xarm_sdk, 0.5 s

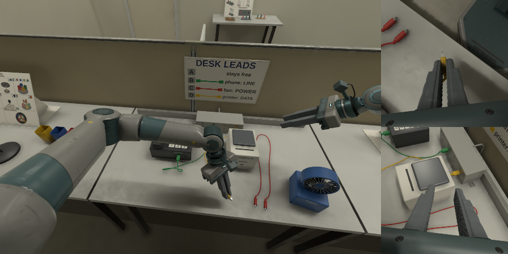R 650 -312 253, 33 63 -70, 89 -46 0, 34. L 416 -101 66, -28 -31 -91, -71 70 -1, 8. Base. Camera 133 8 720, 69 8 -72, 11 -99 0
right.set_servo_cartesian([650.4, -312.2, 253.4, -179.7, -45.2, 62.2])
right.set_gripper_position(227)
left.set_servo_cartesian([416.3, -101.4, 65.5, -179.1, -24.8, -135.0])
left.set_gripper_position(51)
base.move(0.0, 0.0, 0.0)

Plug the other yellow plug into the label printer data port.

right.set_servo_cartesian([618.2, -267.5, 239.1, -180.0, -47.8, 73.5])
left.set_servo_cartesian([454.8, -96.2, 92.7, -178.8, -36.3, -112.9])
left.set_gripper_position(0)
base.move(0.1, 0.0, 0.0)
